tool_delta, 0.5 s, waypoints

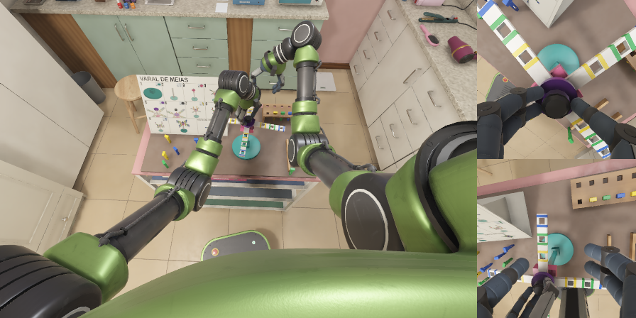R 107 597 617, -14 99 6, 99 15 -8, 65, tips 0 -42 145, 12 41 147, -12 41 147. L 40 672 519, -1 100 -1, 79 1 61, 32, tips 0 26 145, 12 -23 146, -12 -24 147. Base. Camera 934, 0 90 44, 100 0 0

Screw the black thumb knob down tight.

R500500500500500500501t500499500i500501500m500501500 L500500500500500469492t500494499i500505500m500505499 B500500500
